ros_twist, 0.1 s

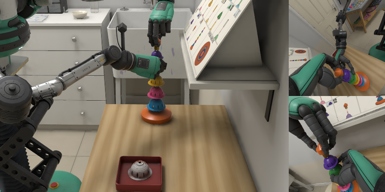R 586 2 212, 22 81 -55, 96 -26 1, 23, tips 16 21 124, 16 71 125, 7 45 62, -10 43 56, -22 42 51. L 588 6 307, 1 -1 -100, 32 95 0, 21, tips 16 -26 124, 24 -63 125, 5 -62 125, -10 -43 56, -22 -42 51. Base. Camera 590 -1102 653, -4 89 -45, 100 4 -1

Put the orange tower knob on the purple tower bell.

right_twist: {linear: {x: 0.000, y: 0.000, z: 0.000}, angular: {x: 0.00, y: 0.00, z: 0.00}}
right_gripper: {position: 0.007}
right_thumb: {thumb_x: 0.000, thumb_y: 0.000, thumb_z: 0.000}
right_index: {index_x: 0.000, index_y: 0.000, index_z: 0.000}
right_middle: {middle_x: 0.000, middle_y: 0.000, middle_z: 0.000}
right_ring: {ring_x: 0.000, ring_y: 0.000, ring_z: 0.000}
right_little: {little_x: 0.000, little_y: 0.000, little_z: 0.000}
left_twist: {linear: {x: -0.005, y: -0.005, z: 0.010}, angular: {x: 0.04, y: -0.06, z: -0.40}}
left_gripper: {position: 0.006}
left_thumb: {thumb_x: 0.000, thumb_y: 0.129, thumb_z: 0.050}
left_index: {index_x: 0.010, index_y: -0.081, index_z: 0.030}
left_middle: {middle_x: 0.000, middle_y: -0.060, middle_z: 0.030}
left_ring: {ring_x: 0.000, ring_y: 0.000, ring_z: 0.000}
left_little: {little_x: 0.000, little_y: 0.000, little_z: 0.000}
cmd_vel: {linear: {x: 0.000, y: 0.000}, angular: {z: 0.00}}
